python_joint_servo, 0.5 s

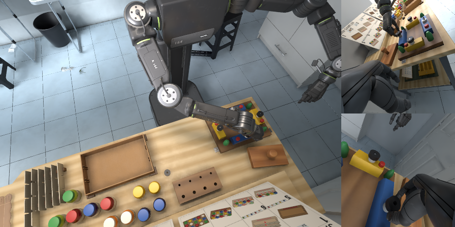R joints 60 -1 -74 58 67 -51 -18, 548 146 41, 1 0 -100, 34 94 0, 17, tips 12 16 104, 13 55 105, 6 37 54, -8 34 49, -18 34 44. L joints 79 76 -104 72 136 -56 -85, 474 466 75, 0 0 -100, -51 86 0, 26, tips 13 -12 105, 13 -65 105, 5 -37 62, -8 -33 55, -18 -33 50. Torso joints 676. Base. Camera 695 -289 845, -42 14 -90, 33 94 -1
right.servo_j([1.050, -0.019, -1.293, 1.011, 1.166, -0.891, -0.318])
right.gripper.move(0.017)
right.move_thumb(0.012, 0.016, 0.104)
right.move_index(0.013, 0.055, 0.105)
right.move_middle(0.006, 0.037, 0.054)
right.move_ring(-0.008, 0.034, 0.049)
right.move_little(-0.018, 0.034, 0.044)
left.servo_j([1.382, 1.324, -1.812, 1.250, 2.378, -0.974, -1.486])
left.gripper.move(0.026)
left.move_thumb(0.013, -0.012, 0.105)
left.move_index(0.013, -0.065, 0.105)
left.move_middle(0.005, -0.037, 0.062)
left.move_ring(-0.008, -0.033, 0.055)
left.move_little(-0.018, -0.033, 0.050)
torso.move(0.676)
base.move(0.000, 0.000, 0.000)

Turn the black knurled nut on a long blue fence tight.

right.servo_j([1.159, -0.102, -1.411, 0.751, 1.664, -0.976, -0.971])
right.gripper.move(0.019)
right.move_thumb(0.013, 0.018, 0.105)
right.move_index(0.013, 0.062, 0.105)
right.move_middle(0.006, 0.037, 0.059)
right.move_ring(-0.008, 0.033, 0.053)
right.move_little(-0.018, 0.034, 0.048)
left.servo_j([1.382, 1.326, -1.812, 1.252, 2.378, -0.974, -1.486])
left.move_ring(-0.008, -0.034, 0.056)
left.move_little(-0.018, -0.033, 0.049)
